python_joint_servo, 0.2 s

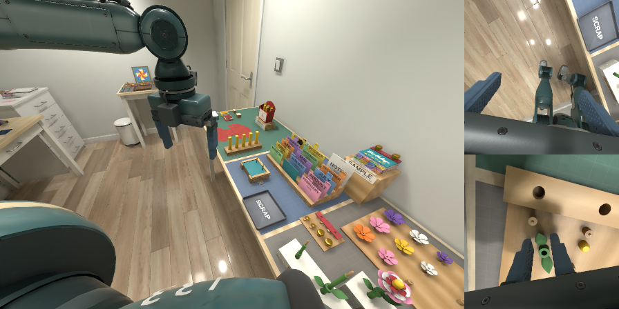R joints 87 80 -114 79 -85 64 -70, 388 -563 34, -1 0 -100, -92 39 1, 25. L joints -29 130 51 119 126 -85 54, 353 222 341, 0 0 -100, 0 -100 0, 110. Torso joints 431. Base. Camera 111 29 551, 74 27 -62, 34 -94 0
right.servo_j([1.522, 1.397, -1.995, 1.371, -1.477, 1.112, -1.221])
right.gripper.move(0.025)
left.servo_j([-0.511, 2.271, 0.886, 2.079, 2.207, -1.478, 0.949])
left.gripper.move(0.110)
torso.move(0.431)
base.move(0.000, 0.000, 0.000)

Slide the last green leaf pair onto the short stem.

right.servo_j([1.528, 1.430, -1.964, 1.358, -1.380, 1.123, -1.280])
